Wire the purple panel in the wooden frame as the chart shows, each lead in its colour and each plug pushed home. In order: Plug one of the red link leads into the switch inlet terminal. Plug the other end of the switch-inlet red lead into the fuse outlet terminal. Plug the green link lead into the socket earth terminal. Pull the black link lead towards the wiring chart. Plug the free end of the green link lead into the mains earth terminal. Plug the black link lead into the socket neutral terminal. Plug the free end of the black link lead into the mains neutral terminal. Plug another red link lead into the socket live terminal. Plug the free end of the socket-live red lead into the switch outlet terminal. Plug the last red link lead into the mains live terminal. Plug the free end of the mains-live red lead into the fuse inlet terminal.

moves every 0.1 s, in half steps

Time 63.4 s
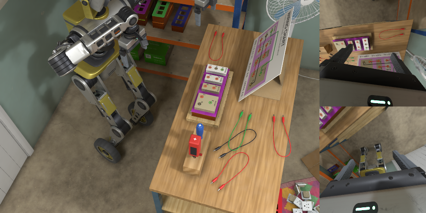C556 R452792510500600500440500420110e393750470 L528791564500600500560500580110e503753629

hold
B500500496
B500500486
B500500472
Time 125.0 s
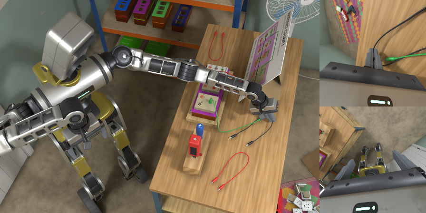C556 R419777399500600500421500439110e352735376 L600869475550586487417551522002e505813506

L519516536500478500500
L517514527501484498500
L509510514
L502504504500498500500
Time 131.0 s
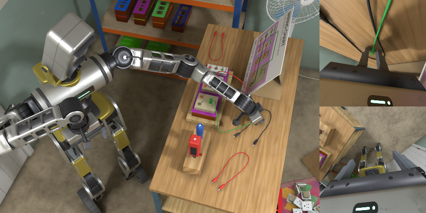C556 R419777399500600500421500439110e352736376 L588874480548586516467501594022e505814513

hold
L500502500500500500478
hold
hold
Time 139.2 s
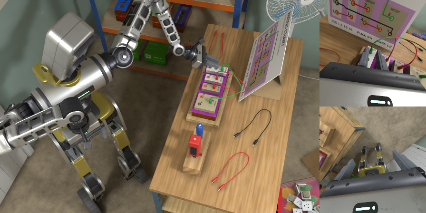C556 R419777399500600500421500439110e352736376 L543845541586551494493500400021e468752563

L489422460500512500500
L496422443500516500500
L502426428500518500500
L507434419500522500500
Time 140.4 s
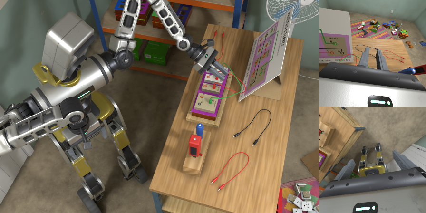C556 R419777399500600500421500439110e352736376 L544806490574551456449500414021e463729548

L503468431500518500500
L504478454500514500500
L502490480
hold
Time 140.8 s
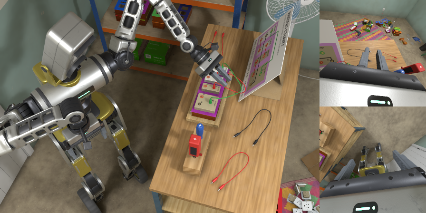C556 R419777399500600500421500439110e352736376 L545800477568551447439500421021e466727545

hold
hold
B496500505
B484500518
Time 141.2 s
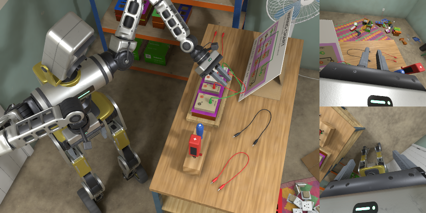C556 R419778399500600500421500439110e352736376 L545800478568551447439499421021e465728546

B468499535
L496498509 B456498548
R497496508 B453498551
B459498545
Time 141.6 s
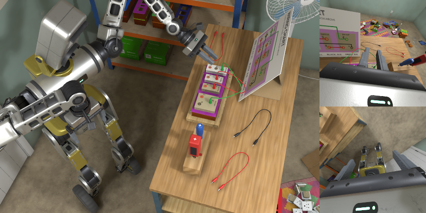C556 R417777417500600500430500429110e354736385 L532800512575550456450499414021e445728568

B472499531
B490500514
R502504494 L505502494 B509500510
L506502492 B526500520
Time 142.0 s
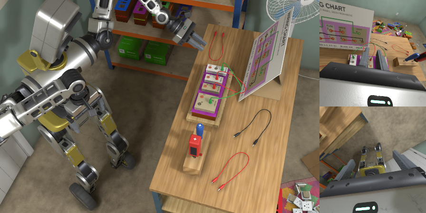C556 R417777425500600499435500424110e357736388 L525800526577550461455499411021e435728577

L505502496 B539501535
R506500499 B549502547
L502502504 B555503554
B557503556
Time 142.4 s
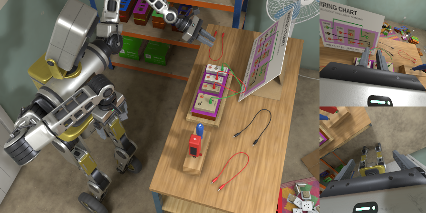C556 R443777419500600500445500417110e387736375 L536800534582550472468499405021e440728572

B554503553
R499500502 B546502545
B534501534
L497498500 B520501520
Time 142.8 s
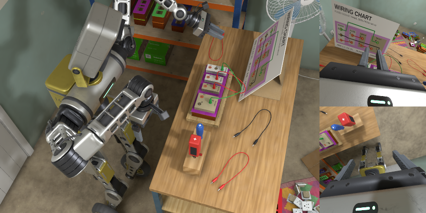C556 R470778417500600500457500410110e420736366 L546800544585551483481499402021e445728569

B506500504
R494498501 L498498499 B499500486
B498500467
R500500497 L501500496 B500500452
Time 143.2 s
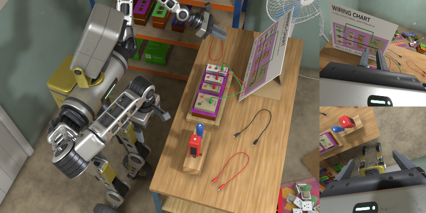C556 R468777415500600500454500411110e417736365 L550800538584550480478499403021e450728566

R502502497 B500500442
B501500439
B501500442
L500500500 B500500451
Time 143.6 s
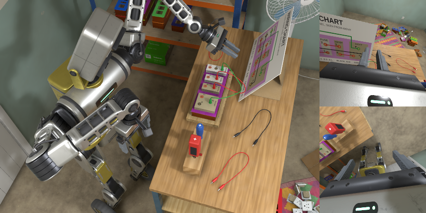C556 R458777405500600500441500420110e398736364 L558800514580550467463499407021e466727557

B500500465
B500500484
R502500501 L499500504
hold
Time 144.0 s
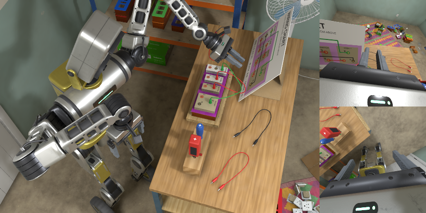C556 R452777400500600500434500425110e391736365 L561800501577551461455500411021e471728553

hold
hold
L499504494508512496500
L500508490519524491500
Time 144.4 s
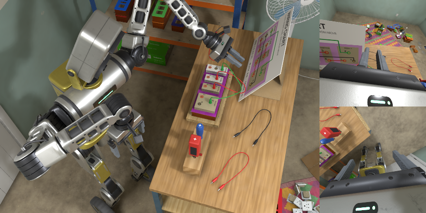C556 R453778401500600500434500425110e391736365 L561800501576550459452502412021e471729554

L499512487527534487500
L499512484530540485500
L498512482533544482500
L498514482534546480500
